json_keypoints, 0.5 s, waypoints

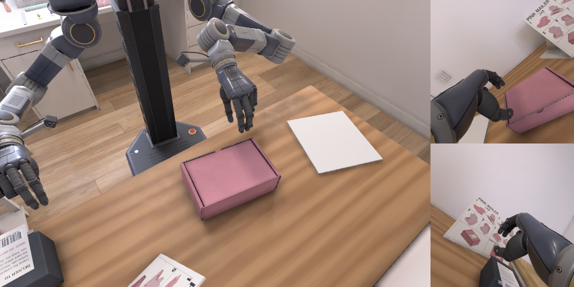R 560 -406 161, 80 14 -58, 57 15 81, 30, tips 15 25 124, 24 69 125, 6 69 126, -10 40 66, -22 39 60. L 557 66 172, 42 -2 -91, -91 4 -42, 60, tips 15 -10 124, 23 -84 125, 6 -84 125, -10 -40 66, -22 -39 60. Base. Camera 930 -204 639, -55 31 -77, 46 89 2
{"right": {"points": [464.4, -423.3, 231.4, 546.3, -409.9, 141.2, 574.4, -402.7, 181.5], "thumb": [15.2, 24.6, 124.4], "index": [23.6, 69.0, 125.3], "middle": [6.1, 69.4, 125.7], "ring": [-10.1, 40.3, 66.1], "little": [-21.5, 39.2, 60.0]}, "left": {"points": [506.3, 68.8, 281.1, 520.8, 68.0, 155.5, 592.8, 64.9, 189.0], "thumb": [15.3, -9.5, 124.4], "index": [23.4, -84.3, 125.0], "middle": [6.5, -83.8, 125.5], "ring": [-9.8, -40.0, 66.5], "little": [-21.6, -38.8, 59.7]}, "base": [0.0, 0.0, 0.000]}

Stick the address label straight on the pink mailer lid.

{"right": {"points": [380.7, -544.7, 157.8, 471.8, -532.5, 76.6, 496.2, -529.5, 119.8], "thumb": [15.3, 24.5, 124.4], "index": [23.8, 69.4, 124.5], "middle": [6.9, 69.7, 125.2], "ring": [-10.2, 39.7, 66.1], "little": [-21.2, 39.1, 60.5]}, "left": {"points": [505.9, 68.8, 281.3, 520.6, 67.9, 155.7, 592.4, 64.8, 189.2], "thumb": [15.5, -9.4, 124.4], "index": [23.3, -83.9, 124.8], "middle": [5.7, -83.6, 125.4], "ring": [-10.0, -39.5, 66.0], "little": [-21.3, -38.9, 59.1]}}
